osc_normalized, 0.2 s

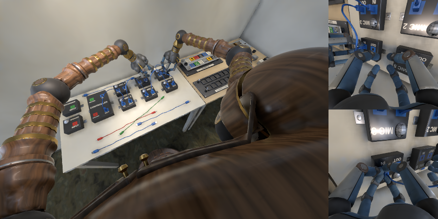R 770 -395 60, 3 41 -91, 74 61 29, 6, tips 0 -10 172, 15 -7 175, -5 15 174, -11 0 173. L 768 -234 113, -1 -50 -87, -78 55 -31, 36, tips 0 28 179, 28 0 179, 0 -28 179, -28 0 179. Base. Camera 97 -34 758, 42 -21 -88, -46 -89 0

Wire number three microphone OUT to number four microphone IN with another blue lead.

[0.000, -0.006, -0.007, 0.000, 0.000, 0.000, 0.93, 0.000, -0.040, 0.023, 0.094, -0.020, 0.054, -0.017, 0.091, 0.053, -0.074, 0.002, 0.048, -0.002, 0.001, 0.002, 0.000, 0.000, 0.000, 0.62, 0.000, 0.000, 0.000, 0.000, 0.000, 0.000, 0.000, 0.000, 0.000, 0.000, 0.000, 0.000, 0.000, 0.000, 0.000]
